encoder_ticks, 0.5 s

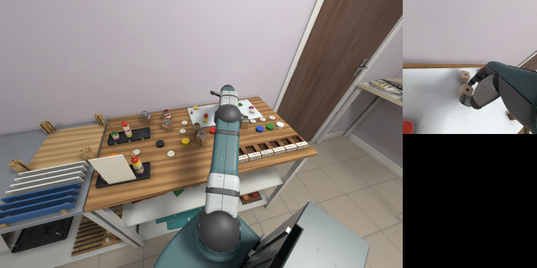R joints 50 60 49 31 26, 585 -592 909, 26 9 -96, 33 -94 0, 14, tips 15 26 124, 15 67 125, 7 44 67. Torso joints 565. Base. Head -42 44. Camera 1 117 1521, 54 -48 -69, -67 -74 0
2622,2730,2607,2403,2339,14,15,26,124,15,67,125,7,44,67,565,0,0,2048,1572,2548

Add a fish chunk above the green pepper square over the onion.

2538,2586,2807,2350,2337,0,16,35,122,16,58,123,7,45,64,565,0,0,2048,1572,2548
